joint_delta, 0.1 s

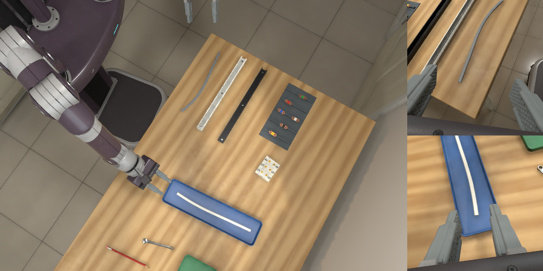R joints 24 13 65 84 159 26 9, 502 -346 136, 68 -13 -73, -18 -98 1, 38. L joints 43 43 13 115 68 51 -16, 387 274 154, 36 -65 -67, -93 -16 -34, 94. Torso joints 768. Base. Camera 679 -391 1318, -10 21 -97, 92 39 -1

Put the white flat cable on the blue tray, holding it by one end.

R506470501531488499506500 L499500500500501500500500 B500500500
